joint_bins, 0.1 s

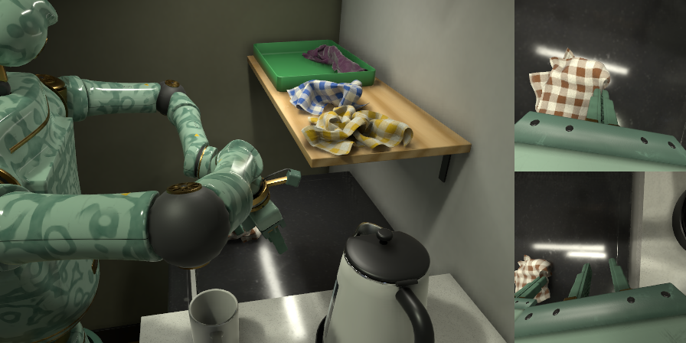R joints 107 28 -108 106 -130 78 49, 528 -88 127, 37 7 -92, 20 -98 0, 32. L joints 86 29 -100 112 81 -93 -65, 477 89 40, 37 -1 -93, -3 -100 0, 2. Torso joints 324. Base. Camera 348 -768 679, 18 86 -48, 98 -21 -1

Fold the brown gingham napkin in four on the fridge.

128 128 128 128 128 128 128 75 127 125 127 126 126 128 130 0 128 128 128 128
